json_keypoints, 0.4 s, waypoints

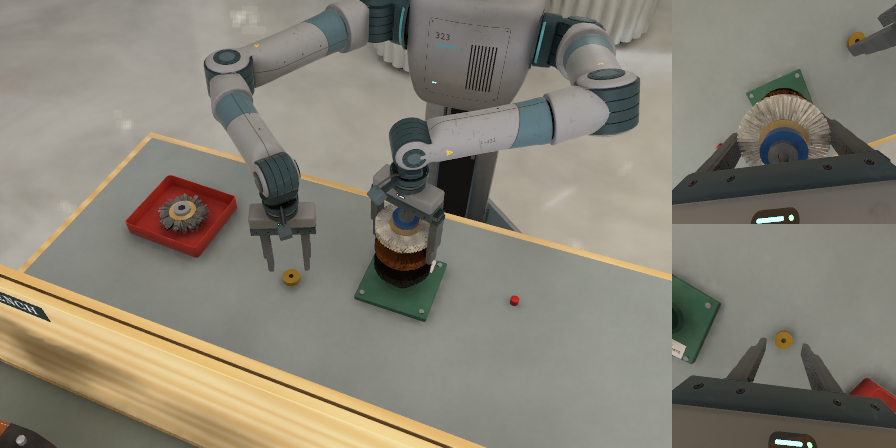R 701 -242 58, 0 0 -100, 34 -94 0, 65. L 636 -10 137, 0 0 -100, -32 -95 0, 116. Base. Camera 1433 151 1082, -63 -24 -74, -33 94 -3
{"right": {"points": [701.2, -241.6, 177.6, 686.7, -202.0, 57.5, 715.4, -281.7, 57.7]}, "left": {"points": [636.3, -10.4, 257.5, 614.0, -74.4, 137.4, 657.8, 54.0, 137.5]}, "base": [0.0, 0.0, 0.000]}

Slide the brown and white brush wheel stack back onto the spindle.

{"right": {"points": [702.4, -240.1, 165.9, 687.4, -200.5, 45.9, 716.8, -280.0, 46.0]}, "left": {"points": [635.9, -12.0, 257.5, 611.4, -81.6, 137.4, 659.1, 58.2, 137.5]}}
